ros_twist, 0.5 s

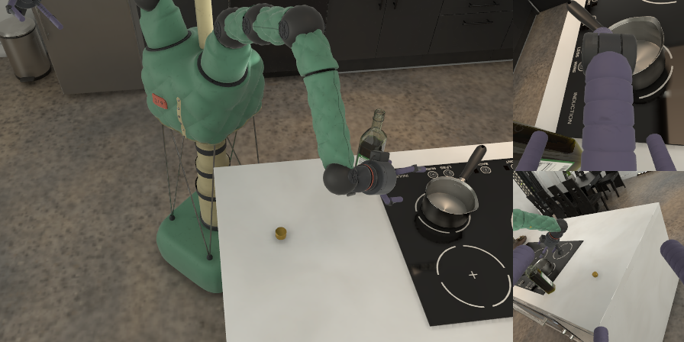R 468 -26 524, 16 97 -16, 99 -15 9, 102. L 110 805 197, -82 34 -46, 39 92 -2, 101. Camera 985 1026 1100, -53 -43 -73, -62 78 -1

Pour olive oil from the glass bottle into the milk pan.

right_twist: {linear: {x: 0.000, y: 0.000, z: 0.000}, angular: {x: 0.00, y: 0.00, z: 0.00}}
right_gripper: {position: 0.102}
left_twist: {linear: {x: -0.002, y: -0.175, z: -0.097}, angular: {x: 0.07, y: 0.24, z: 0.56}}
left_gripper: {position: 0.101}
